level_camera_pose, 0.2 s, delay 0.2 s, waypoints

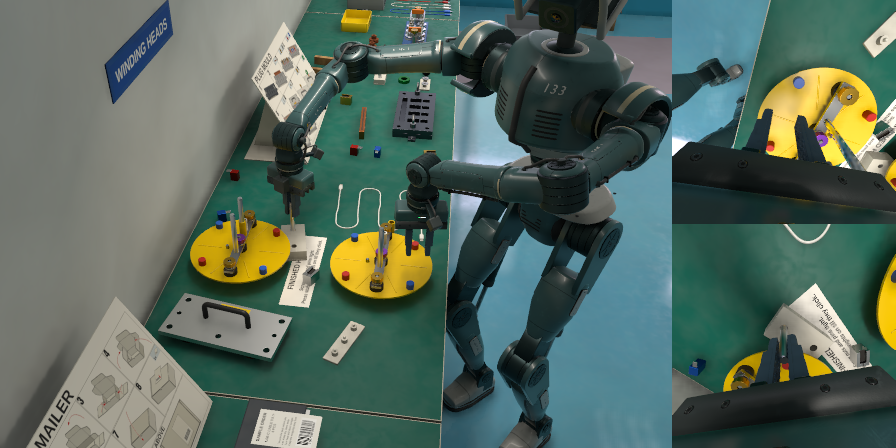R -109 1044 1441, 0 100 0, 80 -1 -59, 11. L 182 1011 1245, 0 100 -1, -100 0 2, 31. Base. Camera 1135, 0 60 80, 100 0 0
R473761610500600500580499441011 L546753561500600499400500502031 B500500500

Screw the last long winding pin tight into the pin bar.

R473752610500600500580500441000
